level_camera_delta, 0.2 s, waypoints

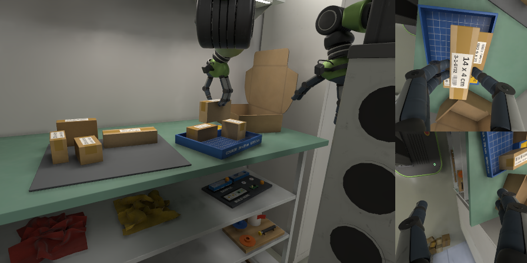R 363 98 682, -18 94 29, -49 -34 80, 126, tips 0 -75 146, 12 74 147, -12 74 147. L 73 113 840, 1 100 -1, -73 2 68, 35, tips 0 25 145, 12 -26 146, -12 -26 147. Base. Camera 277, 1 27 96, 100 -4 0

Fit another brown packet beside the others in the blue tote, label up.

R500500500i500500500m500500500 L500522499500500499485t500494498i500505499m500505499
